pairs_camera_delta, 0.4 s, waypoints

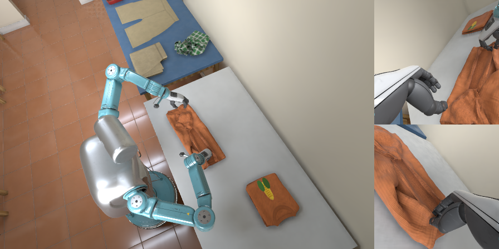R 106 209 1331, 7 50 86, 72 -63 30, 0, tips 16 41 123, 21 56 125, 4 55 125. L -41 -108 1337, 18 45 88, -98 13 13, 34, tips 15 -22 124, 21 -71 126, 4 -72 126. Base. Camera 2118, -12 -45 -88

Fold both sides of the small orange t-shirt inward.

R: position x=+2 y=-3 z=-8 rotation rx=+0.0 ry=+0.0 rz=+0.0 thumb thumb_x=+4 thumb_y=+32 thumb_z=-18 index index_x=-2 index_y=-23 index_z=-11 middle middle_x=+1 middle_y=-12 middle_z=-6 | L: position x=+0 y=+0 z=+0 grip=+1 thumb thumb_x=+0 thumb_y=+0 thumb_z=+0 index index_x=+0 index_y=+1 index_z=+0 middle middle_x=+0 middle_y=+1 middle_z=+0 | base forward=+0 left=+0 turn_left=+0.0
